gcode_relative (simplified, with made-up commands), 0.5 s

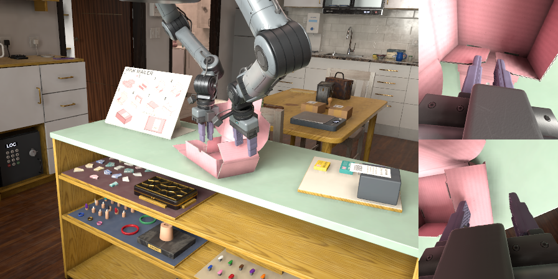R 262 -118 116, 28 20 -94, 6 -98 -19, 64. L 254 137 74, 8 5 -100, -100 0 -8, 23. Base. Camera -425 -1088 509, 47 83 -30, 88 -48 4

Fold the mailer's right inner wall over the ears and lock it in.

T1 G91 G1 X-0.9 Y13.7 Z-2.3 A-5.7 B-1.6 C-1.6 S63.8
T2 G91 G1 X0.0 Y0.0 Z0.0 A0.0 B0.0 C0.0 S23.2
